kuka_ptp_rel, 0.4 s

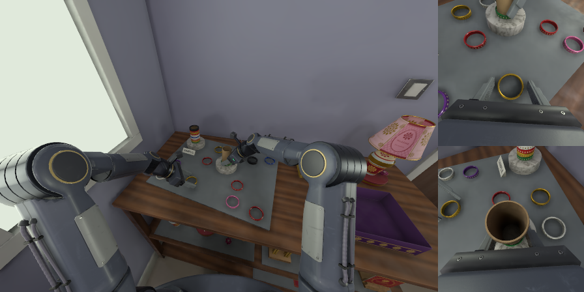R joints -15 44 -7 78 26 39 110, 625 -16 57, 32 55 -77, 86 -50 0, 56. L joints 0 27 -10 103 36 43 79, 512 157 28, 27 -58 -77, -91 -42 1, 71. Torso joints 371. Base. Camera 59 4 598, 78 3 -62, 3 -100 0

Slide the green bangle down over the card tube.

R: PTP_REL {A1 -0.02, A2 -0.05, A3 -0.02, A4 0.00, A5 -0.02, A6 0.05, A7 0.03}
R: GRIP(74.3)
L: PTP_REL {A1 -0.27, A2 -0.02, A3 -0.13, A4 0.12, A5 -0.31, A6 -0.43, A7 0.13}
L: GRIP(31.0)
